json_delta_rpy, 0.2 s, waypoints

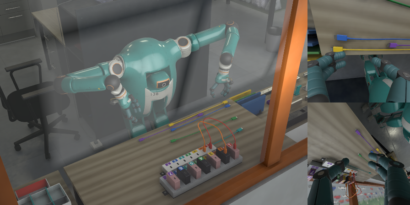R 369 -291 200, 8 42 -90, -75 62 22, 46, tips 0 -32 145, 12 31 147, -12 31 147. L 330 290 76, 0 -17 -99, -1 -99 17, 58, tips 0 38 137, 12 -37 137, -12 -37 137. Base. Camera 1656 -961 1233, -71 43 -55, 54 84 -4

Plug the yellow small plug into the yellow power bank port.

{"right": {"position": {"x": -0.5, "y": 0.5, "z": 0.1}, "rotation": {"roll": 0.0, "pitch": 0.1, "yaw": -0.6}, "thumb": {"thumb_x": 0.0, "thumb_y": -0.1, "thumb_z": 0.0}, "index": {"index_x": 0.0, "index_y": 0.5, "index_z": -0.1}, "middle": {"middle_x": 0.0, "middle_y": 0.1, "middle_z": -0.1}}, "left": {"position": {"x": 0.1, "y": -0.2, "z": -0.3}, "rotation": {"roll": 0.2, "pitch": 0.0, "yaw": 0.5}, "grip": 0.43, "thumb": {"thumb_x": 0.0, "thumb_y": -2.0, "thumb_z": -3.0}, "index": {"index_x": 0.0, "index_y": 5.0, "index_z": -6.0}, "middle": {"middle_x": 0.0, "middle_y": 4.0, "middle_z": -6.0}}, "base": {"forward": 0.4, "left": 0.2, "turn_left": 0.0}}
